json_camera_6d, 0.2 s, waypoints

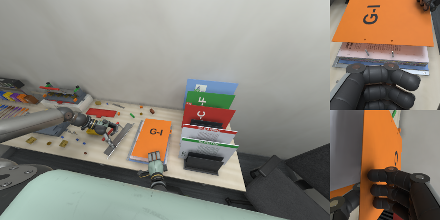R -65 259 671, -17 -45 88, -14 -87 -47, 0, tips 0 -23 145, 23 -12 128, 0 -12 128, -23 -12 128. L -293 147 717, 77 40 49, -10 84 -53, 55, tips 0 94 133, 23 22 98, 0 22 98, -23 22 98. Base. Head 10 50. Camera 797, 0 -64 -77
{"right": {"position": [-0.065, 0.259, 0.671], "rotation": [-0.977, 0.198, -0.084, -0.135, -0.870, -0.474], "gripper": 0.000, "thumb": [0.000, -0.023, 0.145], "index": [0.023, -0.012, 0.128], "middle": [0.000, -0.012, 0.128], "ring": [-0.023, -0.012, 0.128]}, "left": {"position": [-0.293, 0.147, 0.717], "rotation": [0.628, -0.358, -0.691, -0.101, 0.843, -0.529], "gripper": 0.055, "thumb": [0.000, 0.094, 0.133], "index": [0.023, 0.022, 0.098], "middle": [0.000, 0.022, 0.098], "ring": [-0.023, 0.022, 0.098]}, "base": [0.000, 0.000, 0.000], "head": [0.176, 0.872]}

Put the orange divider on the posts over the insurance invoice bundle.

{"right": {"position": [-0.075, 0.262, 0.675], "rotation": [-0.977, 0.197, -0.083, -0.135, -0.869, -0.476], "gripper": 0.000, "thumb": [0.000, 0.006, 0.131], "index": [0.023, -0.020, 0.123], "middle": [0.000, -0.020, 0.123], "ring": [-0.023, -0.020, 0.124]}, "left": {"position": [-0.293, 0.146, 0.718], "rotation": [0.628, -0.358, -0.691, -0.101, 0.843, -0.529], "gripper": 0.054, "thumb": [0.000, 0.094, 0.133], "index": [0.023, 0.022, 0.098], "middle": [0.000, 0.022, 0.098], "ring": [-0.023, 0.022, 0.098]}, "base": [0.000, 0.000, 0.000], "head": [0.172, 0.868]}
